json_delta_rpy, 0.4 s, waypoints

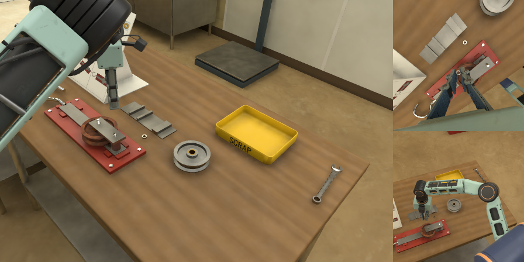R 520 266 113, -1 0 -100, -46 -89 0, 12. Base. Camera 129 -385 619, 58 51 -63, 69 -72 6

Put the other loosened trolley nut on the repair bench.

{"arm": {"position": {"x": 41.3, "y": 0.5, "z": -46.8}, "rotation": {"roll": 0.0, "pitch": -0.4, "yaw": 0.0}, "grip": 0.00}}
